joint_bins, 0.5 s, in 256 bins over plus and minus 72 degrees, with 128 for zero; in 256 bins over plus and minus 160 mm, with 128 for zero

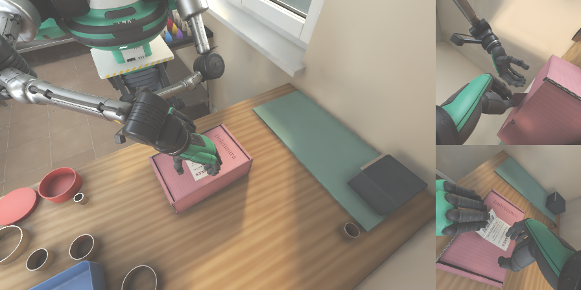R joints 90 15 -89 60 104 -71 -47, 561 0 968, -1 -23 -97, 3 97 -23, 50, tips 15 14 124, 21 79 125, 4 79 125, -12 80 122, -27 82 109. L joints 36 8 -75 96 -63 -106 62, 475 24 955, 62 59 -51, -63 -2 -78, 0, tips 14 -44 124, 21 -54 125, 4 -53 125, -13 -48 121, -28 -51 110. Torso joints 293. Base. Camera 807 -61 1397, -52 28 -81, 48 88 0

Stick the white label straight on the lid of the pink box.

125 126 128 126 126 130 127 133 128 128 128 128 128 128 128 128 128 128 128 128 128 128 128 128 128 128 128 128 128 128 0 128 128 128 128 128 128 129 127 129 128 128 128 128 128 128 128 128 128 128
